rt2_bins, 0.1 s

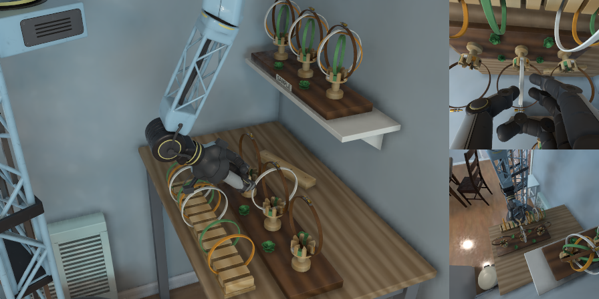R 425 -383 211, 73 -25 -64, 35 93 4, 17, tips 0 -21 176, 30 18 178, 0 19 178, -30 -25 119. Base. Camera -366 -1114 949, 60 61 -51, 71 -70 0

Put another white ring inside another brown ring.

0 118 137 129 131 140 129 227 128 128 128 128 128 128 128 128 128 128 128 128 128 128 128
